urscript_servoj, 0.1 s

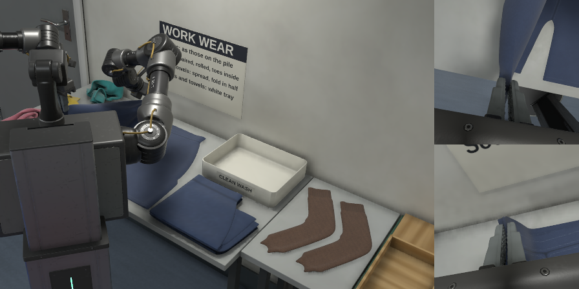R joints 115 21 -131 87 -80 -20 27, 677 -386 883, 47 -59 -66, -80 -60 -3, 5. L joints 128 -1 -102 93 -70 32 -45, 475 -33 971, 7 -8 -99, -80 -60 -1, 6. Torso joints 560. Base. Camera -1175 -40 1847, 80 -28 -54, -29 -95 5
servoj([2.0097, 0.3637, -2.2895, 1.5173, -1.3895, -0.3419, 0.4748]) # right
rq_move(244) # right
servoj([2.2284, -0.0190, -1.7842, 1.6266, -1.2155, 0.5600, -0.7874]) # left
rq_move(240) # left
set_torso([0.560])
set_base([0.000, 0.000, 0.0000])

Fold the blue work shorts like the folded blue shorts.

servoj([2.0618, 0.3770, -2.3547, 1.6057, -1.3707, -0.3328, 0.5389]) # right
rq_move(255) # right
servoj([2.2603, -0.0592, -1.7352, 1.6504, -1.2238, 0.5822, -0.7099]) # left
rq_move(237) # left
set_base([0.000, 0.000, -0.0004])
